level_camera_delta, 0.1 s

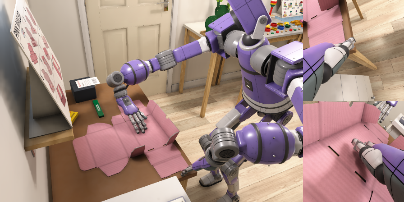R -79 755 854, 0 100 -5, 62 -4 -78, 30, tips 55 104 75, 27 143 97, 4 156 99, -18 145 97. L 220 703 484, 28 91 -31, 60 -42 -68, 29, tips 56 -104 74, 26 -142 99, 4 -153 102, -18 -145 97. Base. Camera 1538, 1 59 81, 100 -2 0

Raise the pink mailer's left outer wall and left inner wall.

R498518507512500505485t500500500i499496505m503470524r500498502 L492502508499501499501t500500500i500498497m501500500r500500500 B500500500
